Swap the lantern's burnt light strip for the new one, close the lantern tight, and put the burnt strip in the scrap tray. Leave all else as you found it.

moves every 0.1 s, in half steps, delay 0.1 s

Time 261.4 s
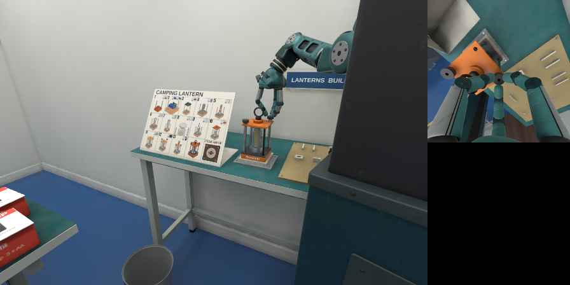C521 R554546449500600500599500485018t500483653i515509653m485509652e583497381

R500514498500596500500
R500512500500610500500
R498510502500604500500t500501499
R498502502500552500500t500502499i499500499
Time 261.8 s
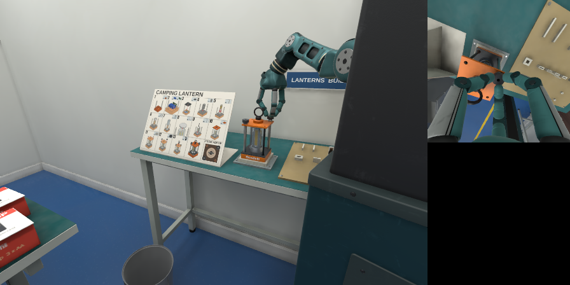C521 R554546448500600499568500427017t500482653i515509653m486508651e581502373

R498494502502492498500
R500492502502440498500m498501501
R502494500500406500500
R502498500500392500500m499500500
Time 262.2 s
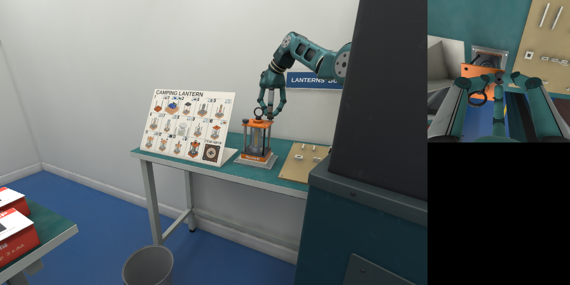C521 R554545448501600500579499439017t500484652i515508652m485509653e582500376

R500500500502400500500
R500508502500450502500t500499501i500500501m501500500
R500516502500512502500
R500514500500564500500
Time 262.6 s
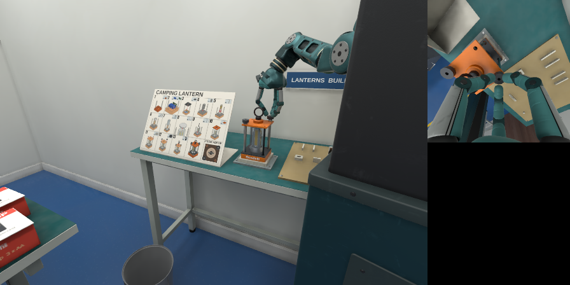C521 R554546448500600500599500485017t500483653i514508652m485509653e583497381

R500512498500596498500
R500512498500610500500
R500510498500602500500t500501499
R498502500500550500500m502499499
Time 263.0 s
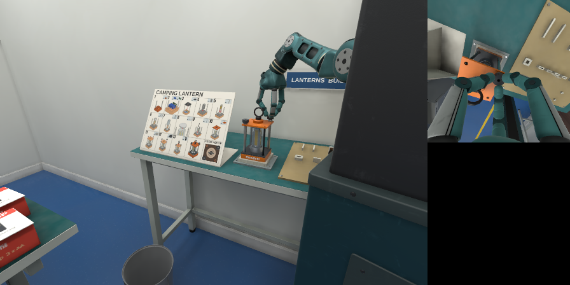C521 R554546448500600500568500427018t500483653i514508652m485509653e581502372

R498494500500492500500
R500494500500440500500i501501501
R502496500500406500500
R502496500500392500500i500500499m499500500
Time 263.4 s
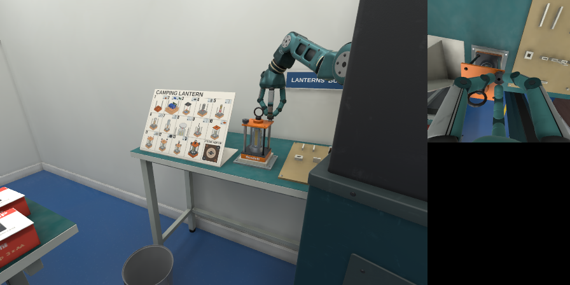C521 R554546448501600499579499439017t500483652i515509653m486508652e582500376

R500500502502400502500
R500508502502452502500
R500516502500512500500
R500514500500564500500
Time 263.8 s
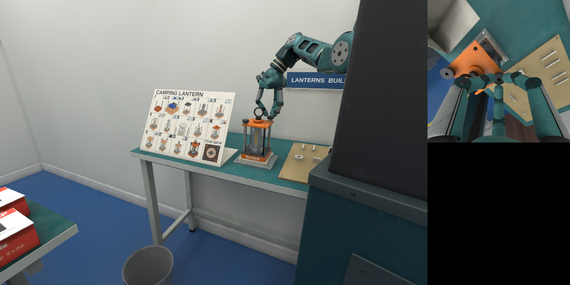C521 R554546448500600500599500485017t500484652i515508652m486508652e583497381

R500512498500596500500
R500512498500610500500t500504498i494497497m505497498
R498510500500602500500t500505498i493496497
R498500502500552500500m504498499
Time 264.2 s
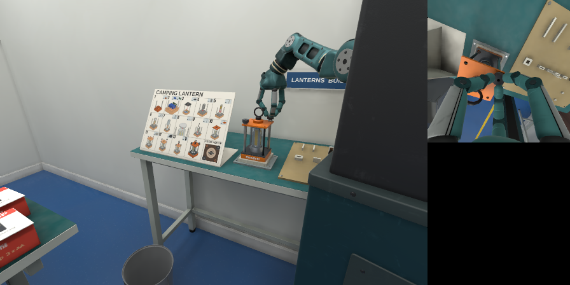C521 R554547448500600500568500427015t500484652i514508651m487508651e581502372

R500492502500492498500
R500492500500438498500t500503499m504498499
R500494502502406500500t500503499i494496497m505497497
R500496502502392502500
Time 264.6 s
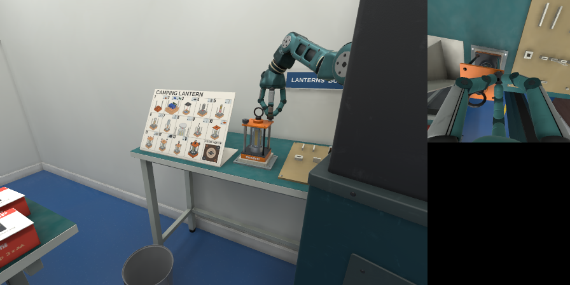C521 R554546448501600499579499439011t500487651i512507651m488507651e582501376

R500498500500400502500t500502499i495497498m503498498
R500508500500450500500t500501499i497498498m500500501
R500516502500512500500t500495502i506503503m494504504
R500516500500564500500t500494503
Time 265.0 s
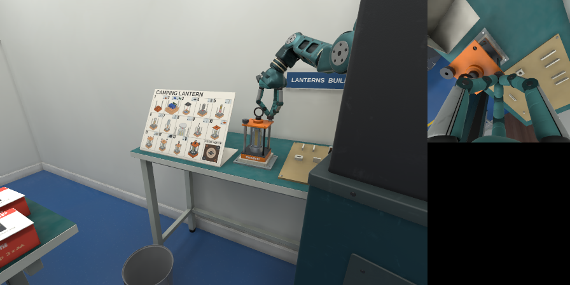C521 R554546448500600500599500485004t500489649i508505649m491505649e583497381

R502514498500596500500t500492504i506504503m494504503
R502514498500610500500t500491505i507504504m493504504
R500514500500602500500t500491505i507504504m492504504
R500506502500552498500t500490504i508504504m492504504
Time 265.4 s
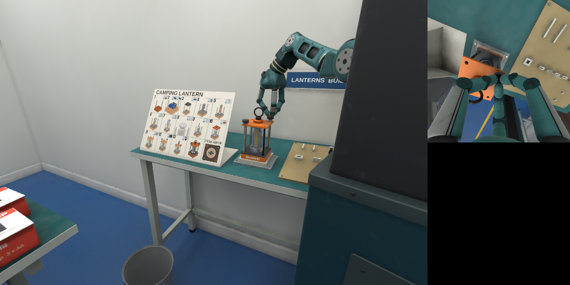C521 R554546448499600500568501427008t500488650i511506650m489506650e581502372

R500498500498492498500i508505504m492505504
R500496500498440500500t500501499i508505504m492505504
R502498500500406500500t500504499i507504503m498501501
R504498503502392500500t500504499i499500500m503498499
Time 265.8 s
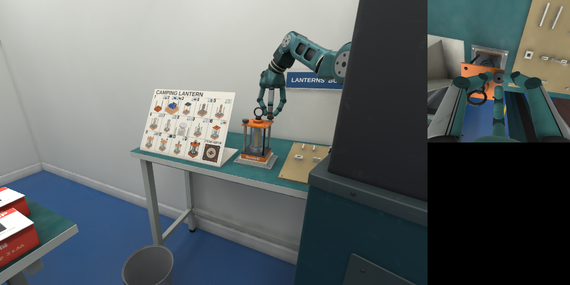C521 R554545448500600499579499439025t500480653i518510654m481511654e582500376

R502500502502400500500i496498498m504498498
R500508502500452502500
R498516502500512502500
R500514500500564500500
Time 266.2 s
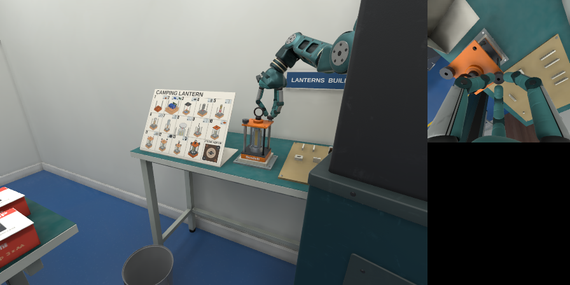C521 R554546448500600500599500485018t500483653i515509653m485509653e583497381

R502510498500596498500
R500510498500610498500
R500508500500602500500i499499500m501499500
R500500500502550500500
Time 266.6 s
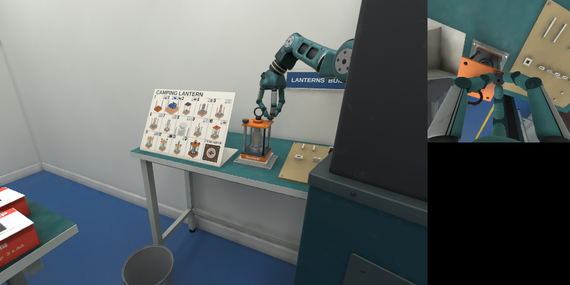C521 R554547448500600500568500427019t500483653i516509653m485509652e581502372

R500492500500492500500m502499500
R500492500500440500500t500501499i498499499
R500494500500406500500
R502498502502392500500m499500500
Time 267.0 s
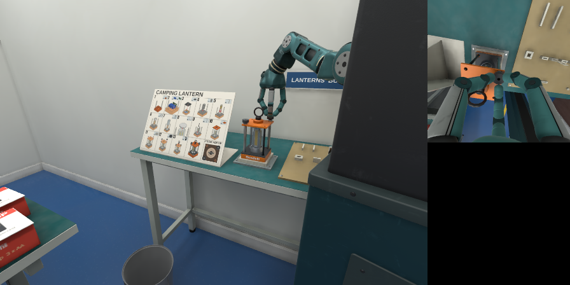C521 R554546448500600499579499439016t500483652i514508653m486508653e582500376

R500500502502400500500i501500500
R500508502500450500500t500499501
R500516502500510500500
R502514500500564500500
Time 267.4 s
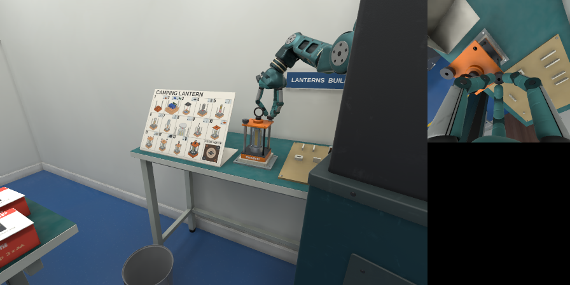C521 R554546449500600500599500485017t500483652i514508652m485508652e583497381

R500514498500596500500
R500514498500610500500
R500510500500604500500
R498502502500552500500
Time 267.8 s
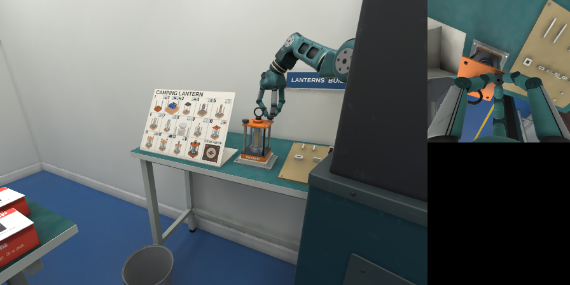C521 R554546448500600500568500427017t500482653i515509652m486508652e581502372

R498494502502498500500t500501500
R500492502502484498500t500501499m499500501
hold
hold
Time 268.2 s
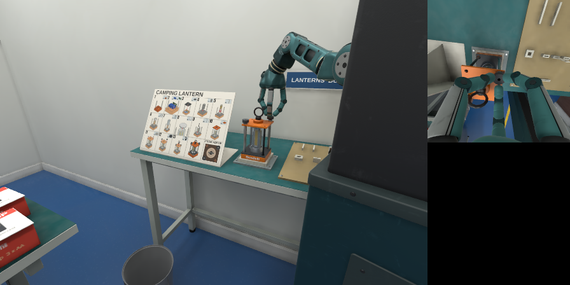C521 R554546449500600500564500423018t500483652i515509652m485509653e581502372

hold
R500500498500456500500t500500501
R500500500498410500500
R502500502500390502500
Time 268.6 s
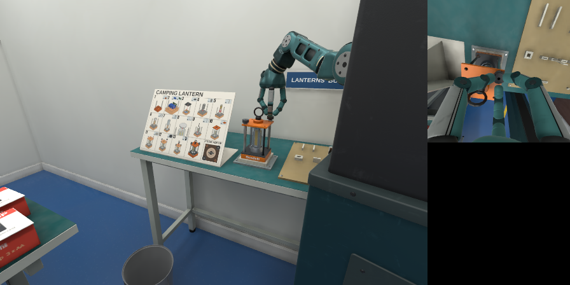C521 R554545448501600500579499439018t500483652i515509652m485509653e582500376

R502502502500398502500
R502510502500452502500
R500516502500512500500
R500514498500564500500
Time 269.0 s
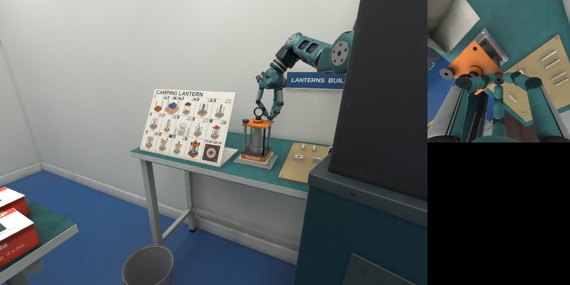C521 R554546449500600500599500485018t500484653i515509652m485509653e583497381

R501512496500598498500
R500512498500612498500m501500500
R500510500500604500500t500500499
R500500500500552500500i499499500
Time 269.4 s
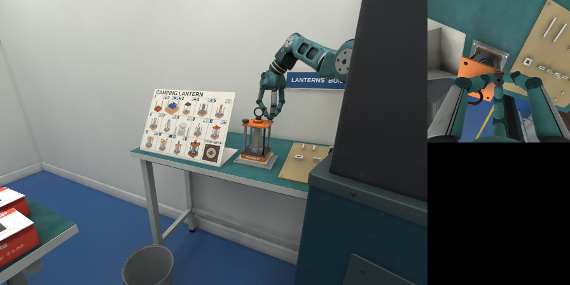C521 R554547448500600500568500426018t500483653i515509653m485509652e581502372

R500492500500492500500
R500492500500440500500
R500496500500406500500
R502498502502390500500
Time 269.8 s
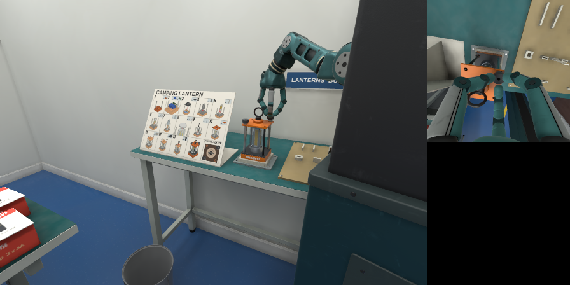C521 R554546448500600499578499438017t500483652i514508652m486508652e582501376

R502500502502398500500
R500508502500450502500
R500516502500512502500
R500514500500564500500
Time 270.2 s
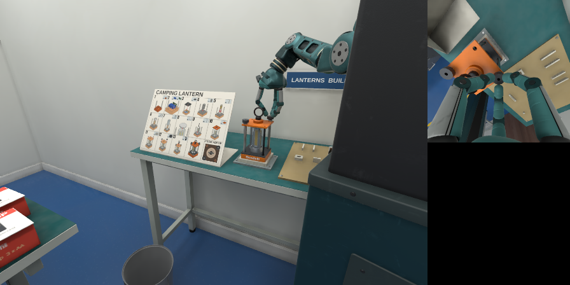C521 R554546449500600500599500485017t500483652i514508652m485508652e583497381

R500514498500596498500
R498512500500612498500
R498510502500604500500i501500500m499501501
R498502502502552500500t500501501
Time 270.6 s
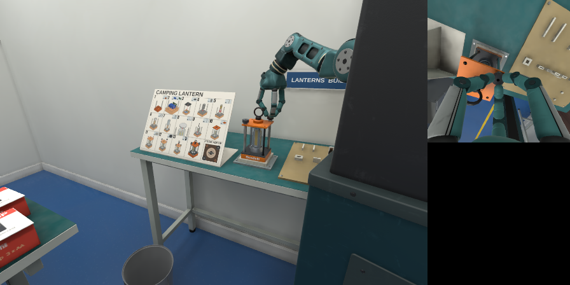C521 R554547448500600499567499426017t500482652i514508652m486508651e581502373

R498492502502492500500m499501502
R500492500500438500500
R502496500500406500500
R502498502502392500500m500500499
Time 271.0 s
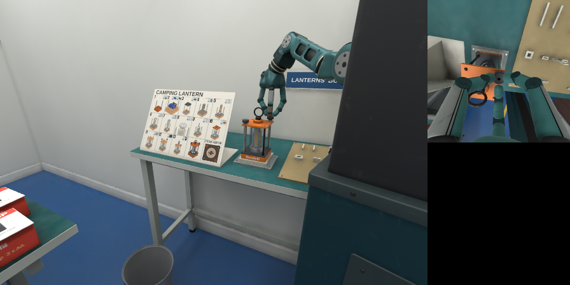C521 R554546448500600499579499438018t500483653i515509652m485509653e582501376

R500500502502398500500
R500508502500450502500m500500499
R500516502500512502500
R500514500500564500500
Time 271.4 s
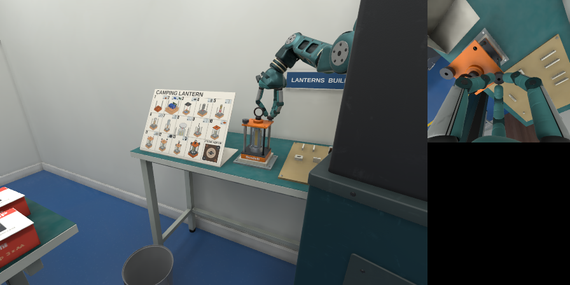C521 R554546448500600500599500485017t500484653i515509652m485509652e583497381

R502512498500596498500
R502512498500612498500
R500510500500604500500t500500499i499500500m501500501
R500500500500552500500
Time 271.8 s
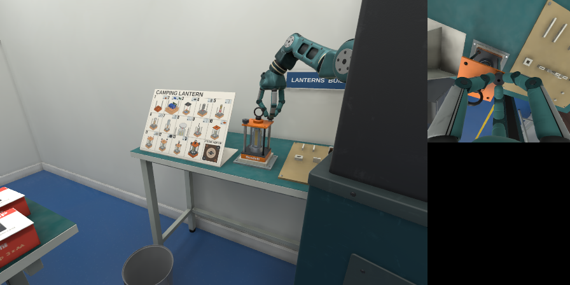C521 R554547448500600500568500426018t500483653i515509652m485509652e581502372

R500492500500492500500
R500492500500440498500
R502496500500406500500
R502498500500390500500
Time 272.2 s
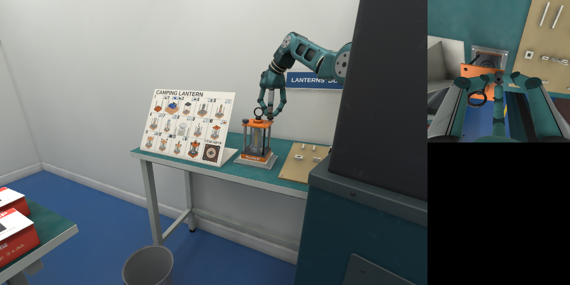C521 R554546448501600499578499438017t500483652i515508652m486508653e582500376

R500500502502398502500
R499508504502450502500
R500516502500512500500
R500514498500564500500
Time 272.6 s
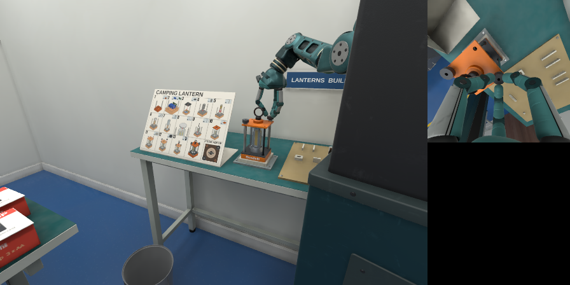C521 R554546449500600500599500485017t500483652i514508652m486508652e583497381

R500514498500596500500
R500512500500612500500t500500501m499501501
R498510502500606500500
R498502502502552498500m498501501
